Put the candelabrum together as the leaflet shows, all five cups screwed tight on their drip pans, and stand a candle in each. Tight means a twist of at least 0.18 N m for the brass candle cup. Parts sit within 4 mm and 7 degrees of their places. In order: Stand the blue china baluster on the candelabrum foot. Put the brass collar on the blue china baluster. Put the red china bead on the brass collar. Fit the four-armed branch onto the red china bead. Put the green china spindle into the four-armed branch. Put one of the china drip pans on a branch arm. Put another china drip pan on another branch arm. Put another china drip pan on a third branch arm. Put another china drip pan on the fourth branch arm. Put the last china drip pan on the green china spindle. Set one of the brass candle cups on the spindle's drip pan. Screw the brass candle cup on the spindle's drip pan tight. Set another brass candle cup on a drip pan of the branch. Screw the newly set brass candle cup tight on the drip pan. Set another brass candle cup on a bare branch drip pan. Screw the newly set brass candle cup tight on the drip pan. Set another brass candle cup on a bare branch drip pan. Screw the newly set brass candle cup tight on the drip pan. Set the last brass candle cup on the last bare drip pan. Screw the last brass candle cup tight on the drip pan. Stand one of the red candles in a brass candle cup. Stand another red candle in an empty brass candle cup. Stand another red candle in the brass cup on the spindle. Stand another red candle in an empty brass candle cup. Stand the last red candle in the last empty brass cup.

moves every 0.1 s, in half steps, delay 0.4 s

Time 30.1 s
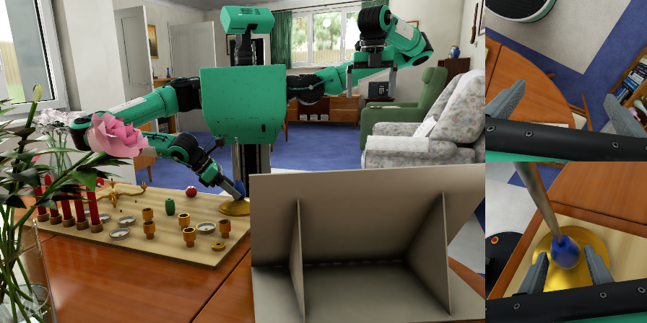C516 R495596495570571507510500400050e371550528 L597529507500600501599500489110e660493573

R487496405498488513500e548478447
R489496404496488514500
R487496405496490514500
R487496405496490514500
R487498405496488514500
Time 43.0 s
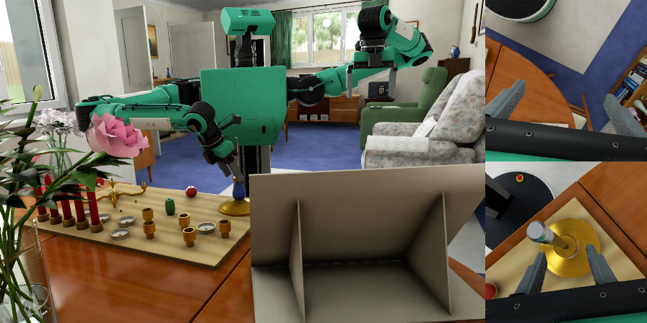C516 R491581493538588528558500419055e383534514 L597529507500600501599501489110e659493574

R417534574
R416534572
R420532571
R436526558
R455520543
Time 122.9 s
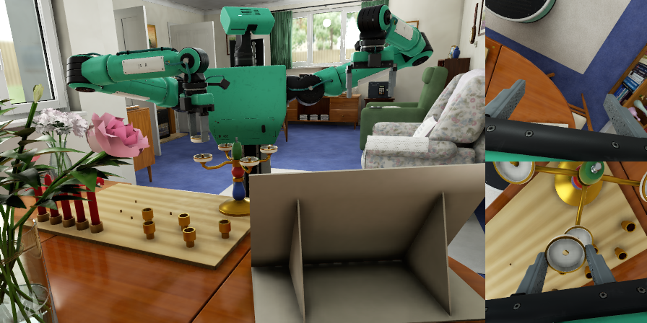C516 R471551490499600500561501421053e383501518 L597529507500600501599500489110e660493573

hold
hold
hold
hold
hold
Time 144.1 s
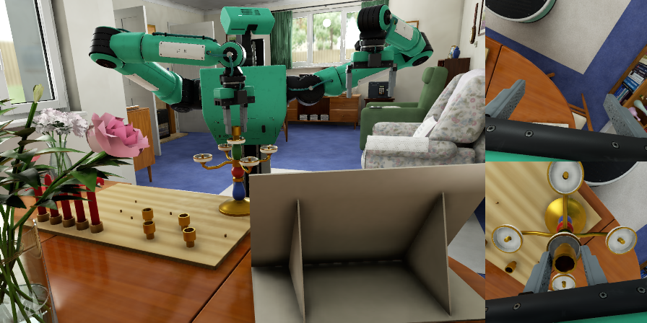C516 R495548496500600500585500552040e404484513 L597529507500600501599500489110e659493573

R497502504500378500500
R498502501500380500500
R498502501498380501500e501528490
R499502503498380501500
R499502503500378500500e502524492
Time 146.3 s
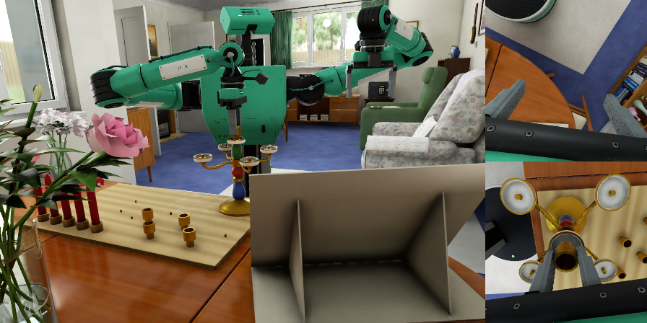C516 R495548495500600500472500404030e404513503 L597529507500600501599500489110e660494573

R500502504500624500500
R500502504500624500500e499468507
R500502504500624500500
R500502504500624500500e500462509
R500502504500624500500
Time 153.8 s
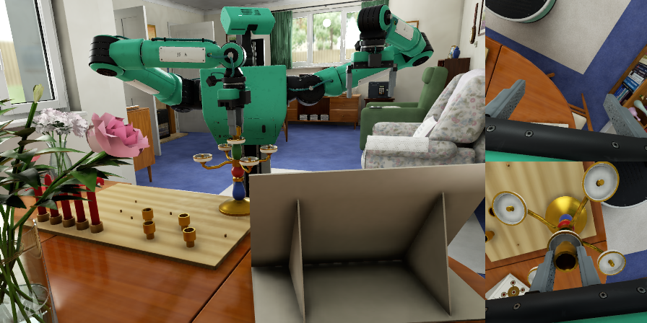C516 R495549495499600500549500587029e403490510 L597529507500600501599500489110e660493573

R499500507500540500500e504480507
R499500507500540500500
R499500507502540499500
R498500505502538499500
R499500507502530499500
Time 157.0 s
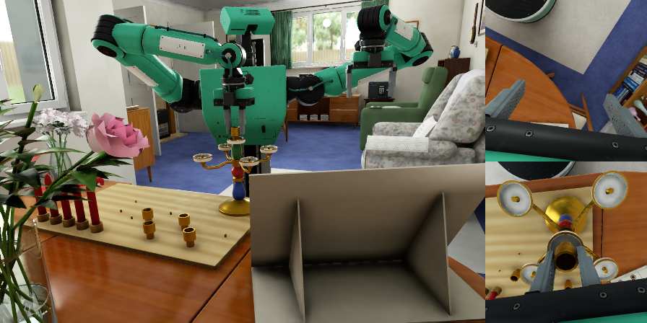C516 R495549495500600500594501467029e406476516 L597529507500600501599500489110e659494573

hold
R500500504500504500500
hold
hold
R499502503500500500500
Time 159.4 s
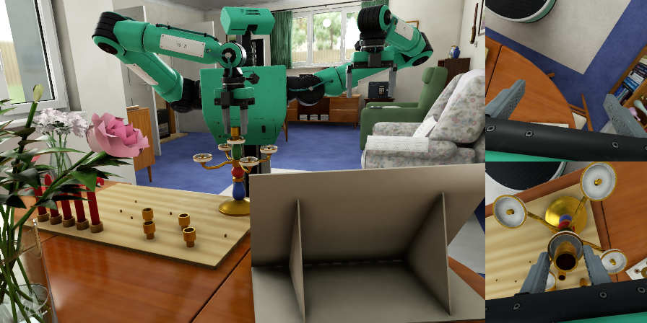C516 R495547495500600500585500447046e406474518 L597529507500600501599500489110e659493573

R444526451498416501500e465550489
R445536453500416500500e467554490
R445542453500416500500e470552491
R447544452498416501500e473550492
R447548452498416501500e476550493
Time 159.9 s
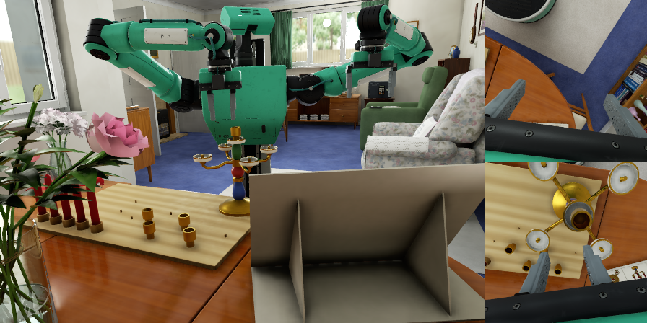C516 R485538486501600500600499497046e398479519 L597529507500600501599500489110e659493573

R449556452498420501500e478552494
R457574462498434501500e483552493
R466592471498450501500e488554491
R474602478500460500500e491550491
R478604480500466500500
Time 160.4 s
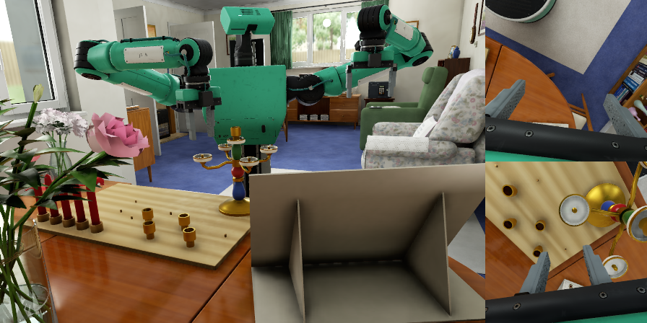C516 R473547474500600501579499562046e389494517 L597529507500600501599500489110e660494573

R477604483498468501500
R478600485498470501500
R484582488499476498500
R489558492499484498500
R492532498498492501500e500504500
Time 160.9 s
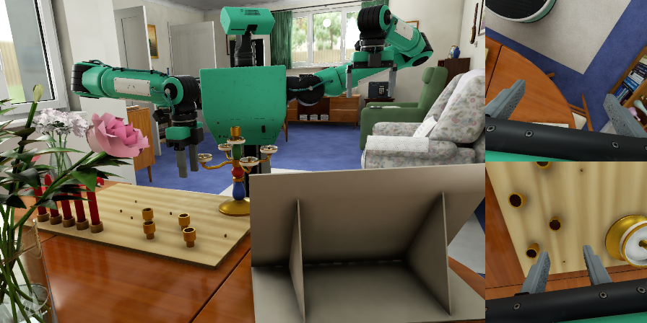C516 R463569464500600501538499593046e385508514 L597529507500600501599500489110e660494573

Re504494498
hold
hold
R498516501
R498530501499500498500
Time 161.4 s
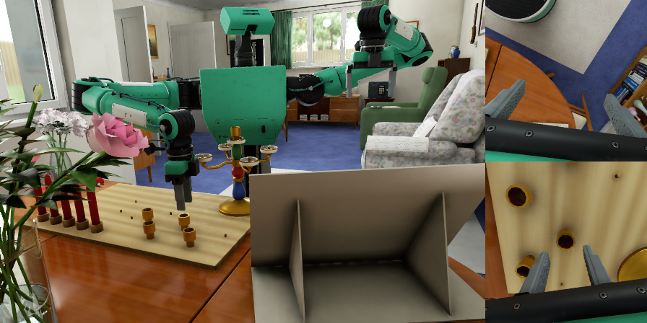C516 R459590460500600501517499599046e384519513 L597529507500600501599500489110e659494574

R498542501
R496544502
R495538503
R495530503
R496518502
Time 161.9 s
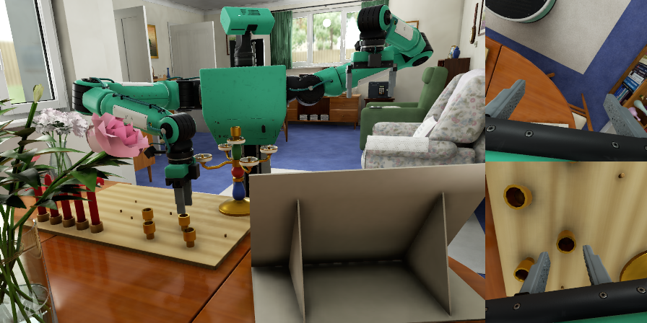C516 R459593460500600500517500599046e384520513 L597529507500600501599500489110e660494573

hold
hold
hold
R499500503500500500471
hold
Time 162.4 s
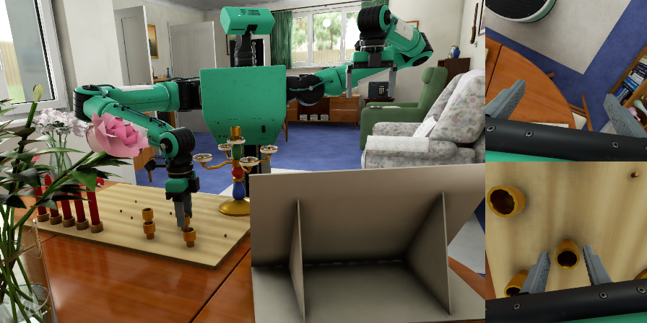C516 R459602460500600500517500599046e384525513 L597529507500600501599500489110e660494573

hold
R498502501
R498490501500498500500
R499468503500496500500e497472504
R503440510500488500500
R508416519500474500500
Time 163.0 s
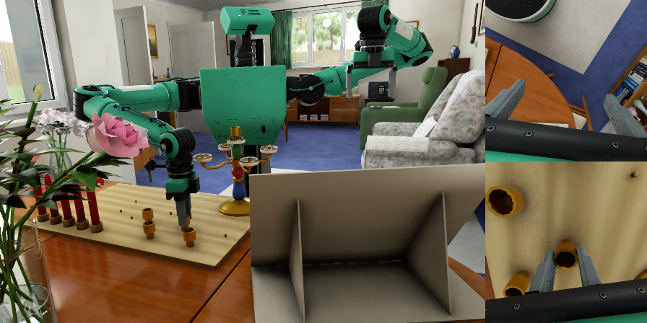C516 R459602461500600500517500599030e384525513 L597529507500600501599500489110e660494573

R509406525500464500500
R508406527500458500500
R511406528500454500500e495448512
R513406532500450500500
R515408535500448500500
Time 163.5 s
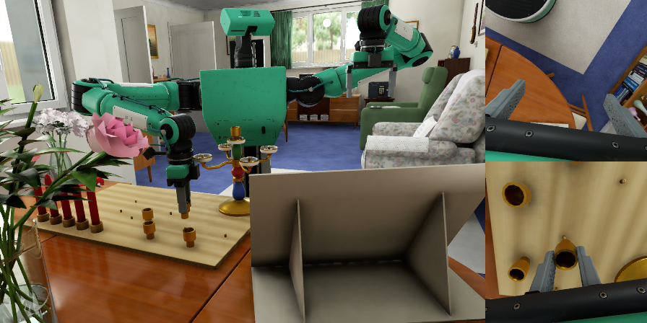C516 R459590462500600500507500600029e383518514 L597529507500600501599500489110e659494574

R513410536500446500500
R514416538500442500500
R515430540501438502500e506466506
R517450543501434502500e506474503
R520472546502430499500e504488500
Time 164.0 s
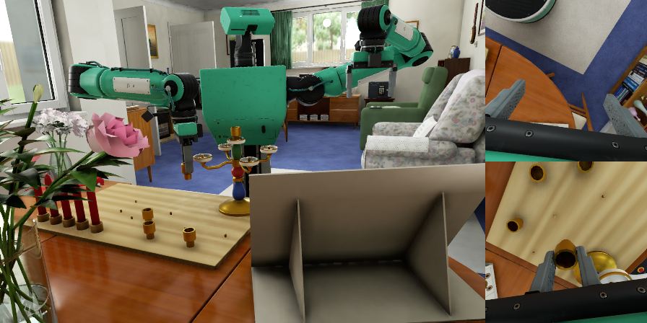C516 R463565470500600500464500593029e382507517 L597529507500600501599500489110e659494573

R520490546502430499500e503502496
R518500547500430500500e503504496
R515510540500440500500e503506496
R511524528500458500500
R507526517500478500500
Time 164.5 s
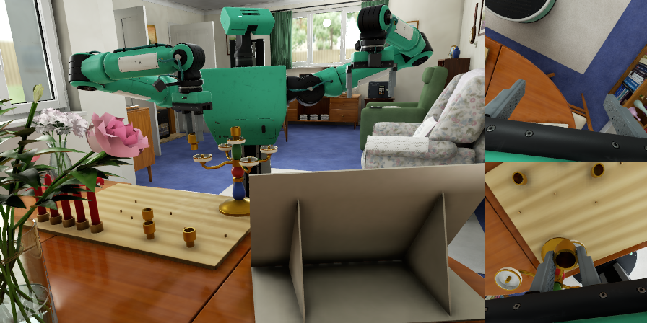C516 R467549479499600500423500564029e382501519 L597529507500600501599500489110e659494573

R502516508
hold
hold
R498502501
R496504497499500498500
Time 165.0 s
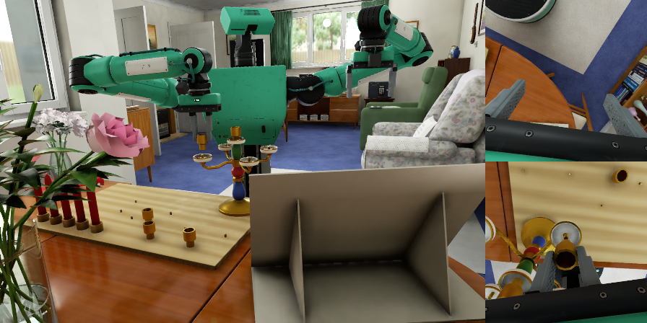C516 R471552489499600500401499517029e383504518 L597529507500600501599500489110e659494573

R495506496
R495506496
R495506496
R496508497
R497510499
R496512502
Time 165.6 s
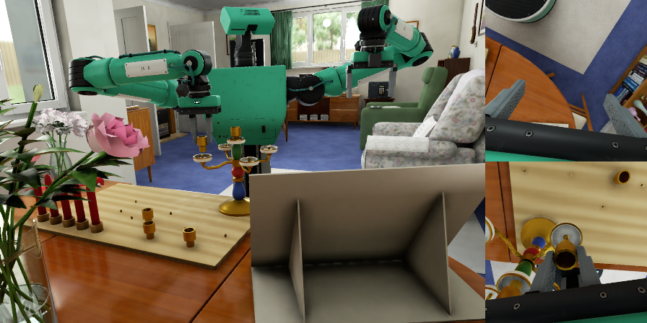C516 R471553488500600500401500516029e382504518 L597529507500600501599500489110e659494573

R496512502
R498510501
R498510501
R499510503
R499510503
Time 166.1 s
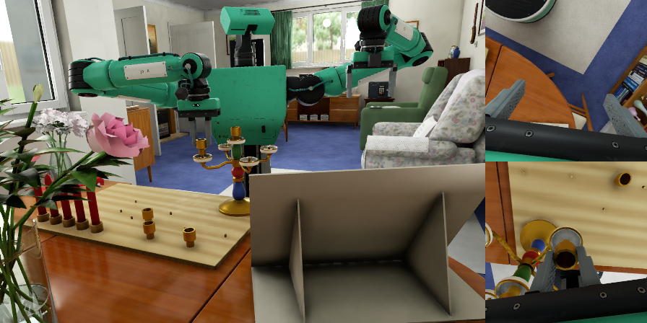C516 R470555487500600500401500516029e382506517 L597529507500600501599500489110e660494573

hold
R498504501
hold
hold
R498504501500546500500e501488502
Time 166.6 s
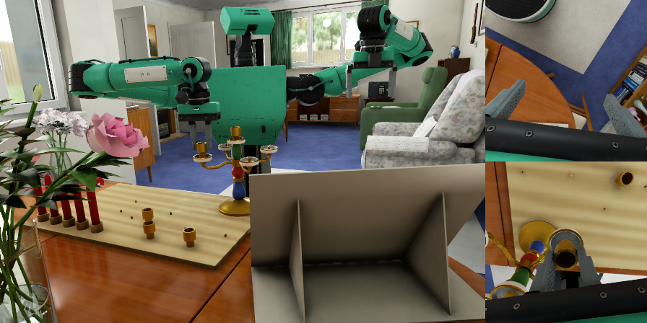C516 R470557487500600500401500516029e382507517 L597529507500600501599500489110e659494573

R498504501500592500500
R498506501500612500500e500480504
R496506502500614500500
R496506502500616500500e501476506
R495506503500614500500
R496506505500614500500e501476506
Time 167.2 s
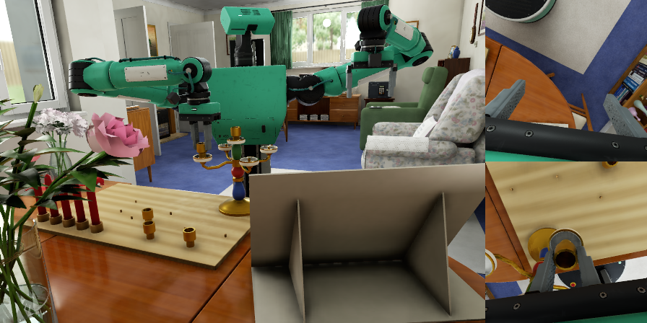C516 R471558487500600500416500555029e382506517 L597529508500600501599500489110e660493573

R496506505499616498500
R496506505499616498500e502474508
R497506506500614500500
R497506506500614500500e504474507
R498506508500614500500
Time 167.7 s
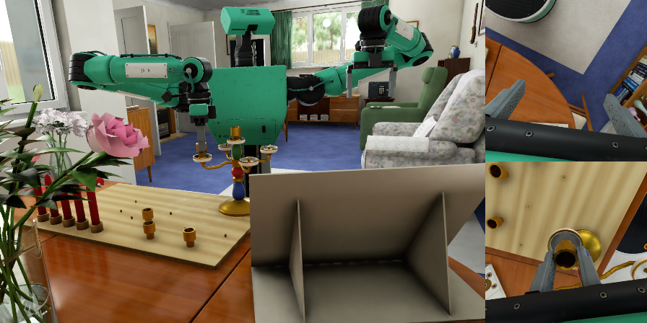C516 R471558487500600499504501600029e383500519 L597529507500600501599500489110e659493573

R498506508500614500500e508472507
R499506507500614500500
R502506508500616500500e510470506
R502506508499614498500e511468508
R505506509501614497500e511468508
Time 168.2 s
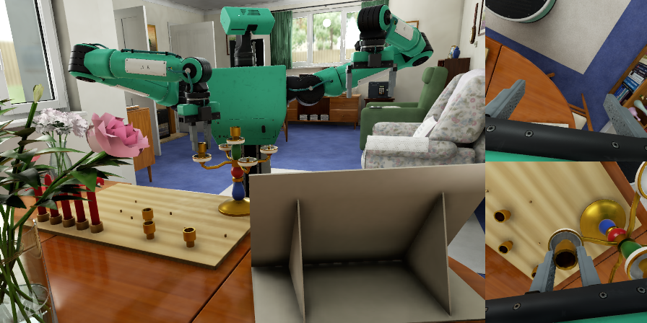C516 R470558486499600499588501547029e384494520 L597529507500600501599500489110e659494573

R505506509501614497500e509472509
R507506508501614497500e513472507
R508506507501614497500e515470508
R508506507501614497500e518468508
R510508506501608497511
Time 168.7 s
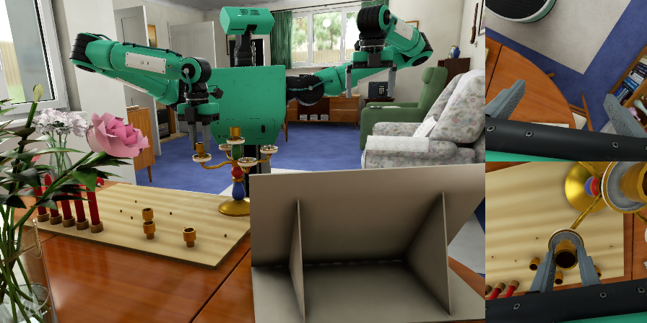C516 R469558486499600500590501457029e386486523 L597529507500600501599500489110e659494573

R509508504501570497500
hold
R498500501499504498500
R496500502499492498500
R497502504500450500500
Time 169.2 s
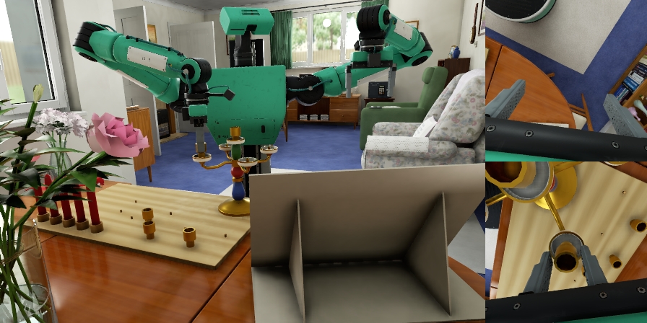C516 R470558487499600501504501400040e389479525 L597529508500600501599500489110e659494573

R499502503500406500500e491524491
R498502501498384501500
R498502501498380501500e488530491
R497502504500378500500
R499502503500378500500e491528491
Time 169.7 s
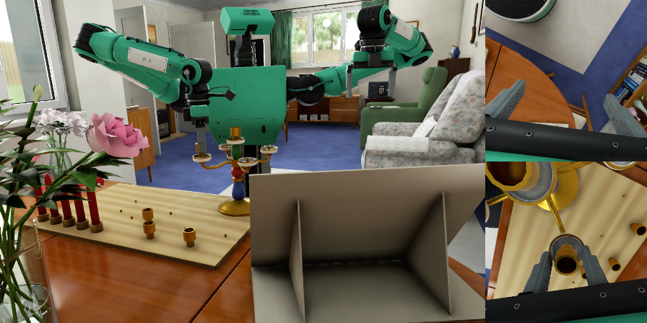C516 R470559487500600501523501403040e389480524 L597529508500600501599500489110e659493573

R498502501500378500500
R498502501500380500500e493524492
R498502501500380500500
R497502504498378501500e494522494
R499502503500378500500
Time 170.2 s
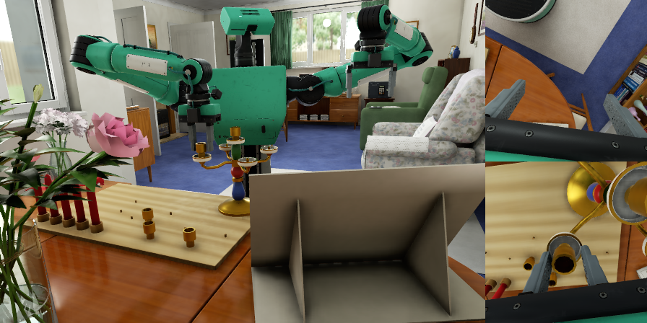C516 R470559487499600500597500477040e385488522 L597529507500600501599500489110e659494573

R498502501500380500500e497520495
R498502501500380500500
R499500503498378501500
R499502503498378501500e497520495
R499502503500380500500
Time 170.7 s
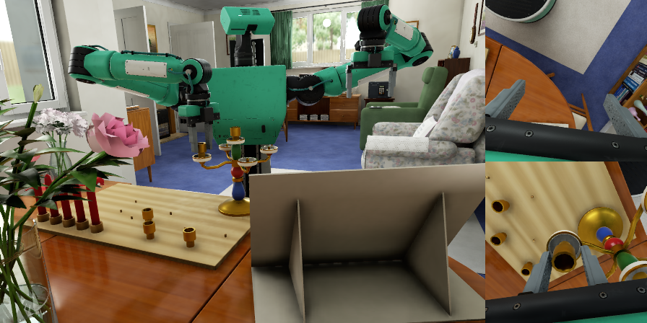C516 R470558487500600500572500569040e383495520 L597529507500600501599500489110e660494573

R499502503500378500500e500516496
R496502502500378500500
R496502502500378500500
R498502501500378500500e502516495
R499502503500380500500
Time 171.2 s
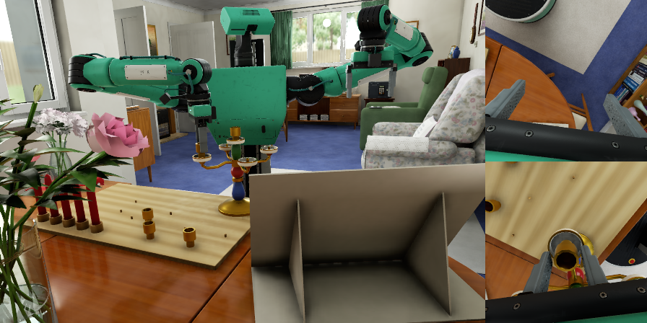C516 R471558487500600500461500592040e382502518 L597529507500600501599500489110e659494573

R499500503499380498500
R499502503499378498500e498516496
R496502502500378500500
R499502503498378501500e504508495
R499504503500388500477
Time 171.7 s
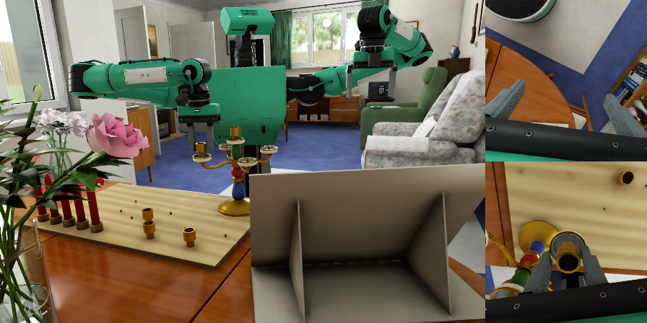C516 R470558487500600501400500505040e382507517 L597529507500600501599500489110e659494573

R498500501499430498500
R500500504499472498500
hold
hold
hold
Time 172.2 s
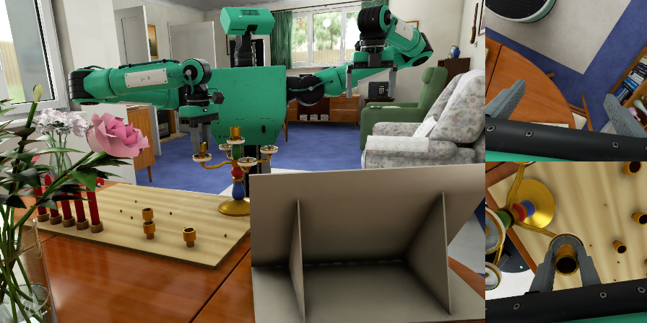C516 R470559487500600501445501416030e382512516 L597529507500600501599500489110e659494573

R499500503500550500500
R499500503500600500500e499484503
R500500504502622499500e500476504
R502500504502624499500
R503500505500622500500e502476504
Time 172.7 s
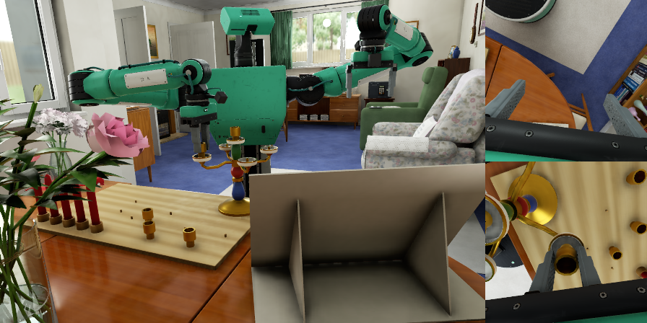C516 R470559487500600500450500413030e382513516 L597529507500600501599500489110e659494573

R503500505499622498500
R505500504499624498500e500478504
R505502504501624497500
R506500503501624497500e505474504
R506500503501624497500
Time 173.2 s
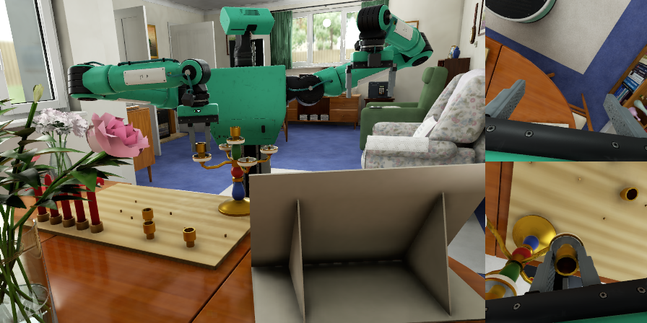C516 R470559487500600500400500506030e382508517 L597529507500600501599500489110e660494573

R506500503501624497500e505474504
R505502502499622498500
R506502503499622498500e505474504
R506500503499624498500
R507500501499624498500e507470505
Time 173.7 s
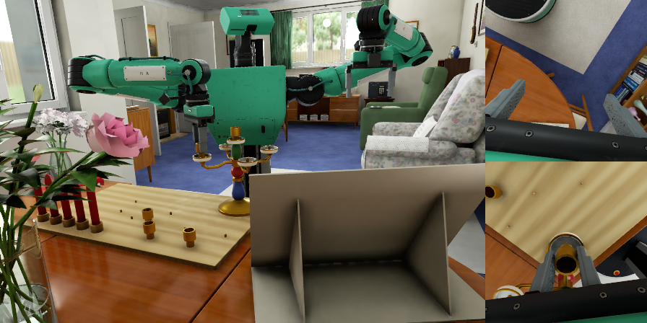C516 R469559487499600500461500592029e382503518 L597528507500600501599500489110e659494573

R507500501499624498500
R505500502499624498500e508470507
R505500502497624499500
R505500502497622499500e509468509
R504500503497624499500
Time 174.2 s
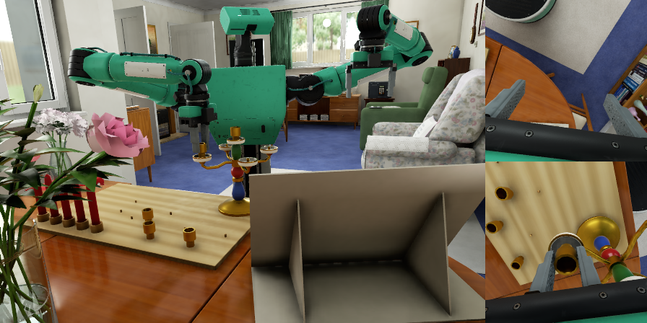C516 R469559487499600500565500576029e383497520 L597528507500600501599500489110e660494573

R504500503497624499500e512464509
R504500503500622500500
R502500504500622500500e514464509
R502500504500624500500
R502500504500624500500e516460512
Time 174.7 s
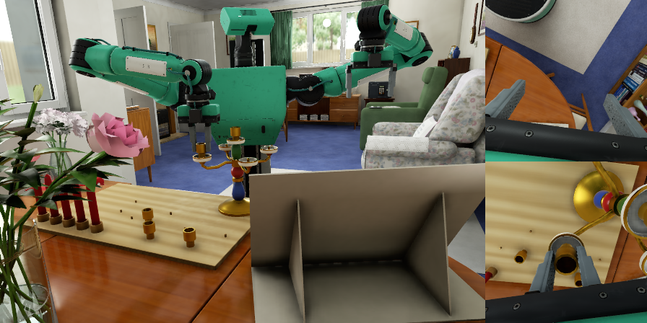C516 R470559487499600500597501475029e385490521 L597529507500600501599500489110e659494574

R500500504500616500511
R500500504500574500500
R500500504500530500500
hold
R498502501500494500500
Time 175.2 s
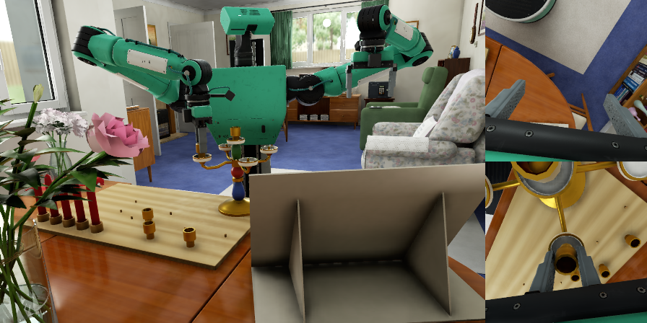C516 R470559487500600501523501403029e388482524 L597529507500600501599500489110e660494573

R498502501500452500500
R498502501500408500500e490520494
R496502502500386500500
R496500502498380501500
R496502502500380500500e488530491
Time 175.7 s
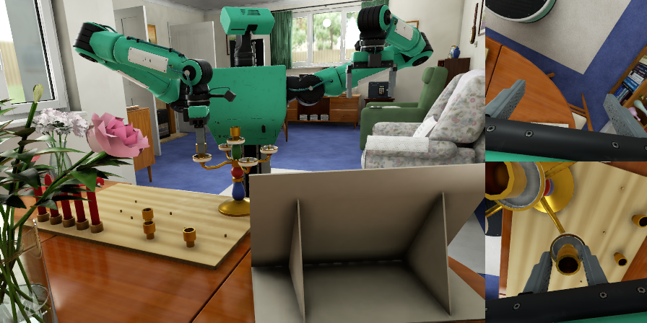C516 R470559487500600501502501400040e389479524 L597529507500600501599500489110e660493573

R499502503500380500500
R499502503500380500500e492524493
R499502503500382500500
R498502501500382500500
R498502501500380500500e494524494
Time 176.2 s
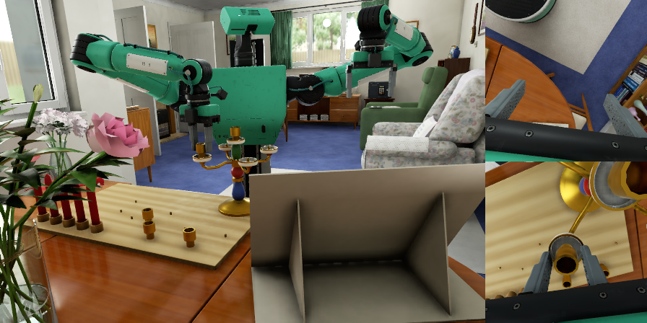C516 R470559487499600500583501445040e386487522 L597529507500600501599500489110e659493573

R498502501500380500500
R499502503498382501500e495518496
R497502504498382501500
R499500503500380500500e495518496
R498502501500380500500
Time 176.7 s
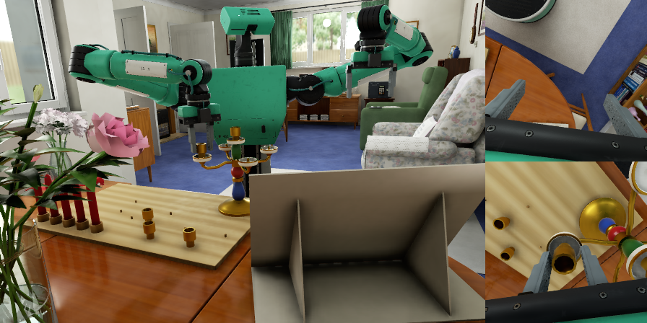C516 R470559487500600500581500558040e384495520 L597529507500600501599500489110e660494573

R498502501500380500500e500516496
R499504503500380500500
R499502503500380500500
R497502504500382500500e500516496
R496502502499382498500
